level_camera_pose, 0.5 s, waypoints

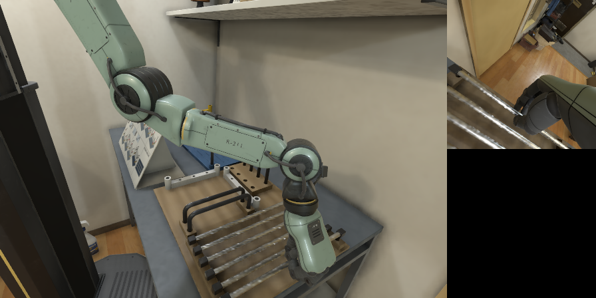R 187 464 340, -17 94 30, 46 34 -82, 7, tips 20 42 148, 31 67 150, 8 67 150, -13 50 71. Base. Camera 524, 2 46 89, 100 -5 0
R547616335483594530546534418007t500500500i500500500m500500500r500500500 B500500500

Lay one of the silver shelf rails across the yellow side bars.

R547609335483594530546534418000t502516495i497491496m499491496r500501496
